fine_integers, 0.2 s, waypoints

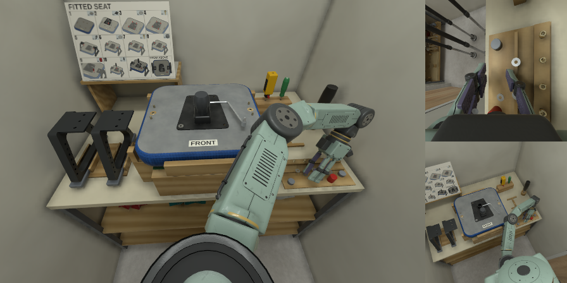R 570 -406 764, -36 44 -82, 92 0 -40, 40. Base. Head -4 47. Camera 235 -5 1327, 68 -5 -73, -7 -100 0
56970,-40553,76393,-18818,-16988,-420,4004,0,0,0,-693,8196

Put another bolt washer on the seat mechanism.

56791,-40240,75793,-18799,-16952,-377,4005,-2,-7,1,-700,8195
